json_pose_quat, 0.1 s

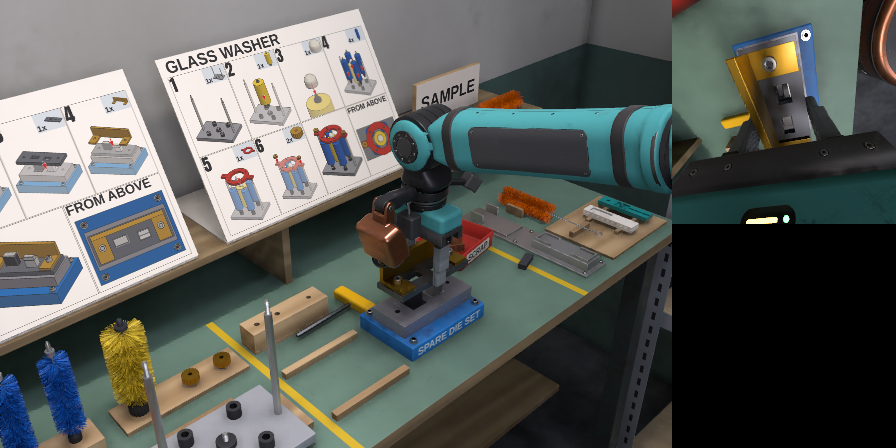R 701 23 105, 0 0 -100, -100 -4 0, 56. Camera 18 713 749, 69 -53 -50, -62 -78 -4
{"arm": {"position": [0.701, 0.023, 0.105], "rotation": [0.002, 0.720, -0.694, 0.001], "gripper": 0.056}}

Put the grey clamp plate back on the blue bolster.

{"arm": {"position": [0.700, 0.023, 0.103], "rotation": [0.001, 0.720, -0.694, 0.002], "gripper": 0.046}}
